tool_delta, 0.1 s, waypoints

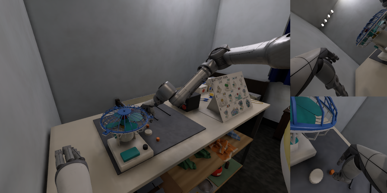R 11 441 679, 0 100 0, -81 0 59, 15, tips 15 29 134, 16 73 136, 7 47 80, -11 43 72. L -215 350 263, -60 59 55, 24 78 -58, 104, tips 9 10 133, 25 -112 135, 7 -113 135, -11 -113 131. Base. Camera 507, 0 39 92, 100 1 0

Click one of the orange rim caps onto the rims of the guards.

R500500500500500500499t500500500i501500500m500500501r499500500 L500500500m500500500 B500500500
